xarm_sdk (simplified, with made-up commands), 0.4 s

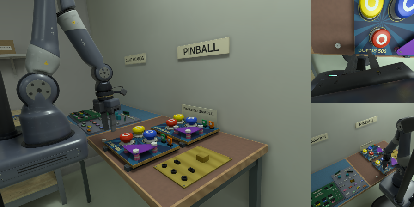R 273 -18 74, 0 0 -100, 33 -94 0, 33. Base. Camera 12 -725 312, 56 80 -21, 80 -59 -9
arm.set_servo_cartesian([273.3, -17.7, 74.3, 179.8, 0.1, 19.1])
arm.set_gripper_position(253)
base.move(0.0, 0.0, 0.0)

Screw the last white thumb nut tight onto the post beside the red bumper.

arm.set_servo_cartesian([274.5, 58.4, 53.2, 179.9, -0.1, 36.3])
